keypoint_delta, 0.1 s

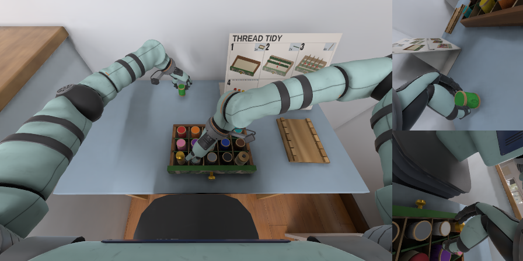R 9 433 176, -13 96 24, -72 7 -69, 50, tips 13 8 105, 18 71 106, 3 71 106. L -67 468 518, -9 96 25, -100 -8 -2, 29, tips 12 -17 104, 18 -59 105, 3 -58 105. Base. Head 0 52. Camera 530, 0 86 51, 100 0 0

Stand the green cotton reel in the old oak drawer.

R527489514523500501494501505t500495500i500505500m500505500 L503465497514501499485498499t500494499i499506499m501502500 B500500500
